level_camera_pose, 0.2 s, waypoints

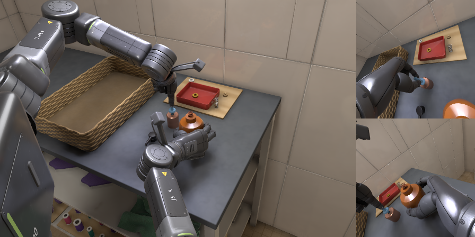R -1 578 664, -8 42 91, 100 0 8, 64, tips 16 8 124, 24 87 125, 6 88 126, -10 43 56, -22 42 51. L -59 555 779, 0 100 0, 2 0 -100, 0, tips 15 -37 124, 16 -56 126, 7 -45 63, -10 -43 56, -22 -42 51. Base. Camera 1472, -4 63 78, 100 7 0
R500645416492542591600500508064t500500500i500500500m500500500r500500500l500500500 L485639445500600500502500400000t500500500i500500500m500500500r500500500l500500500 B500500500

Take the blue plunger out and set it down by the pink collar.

R500645416492542591600500508049t502548486i498476497m499474495l501499500 Lt503489497i501510497
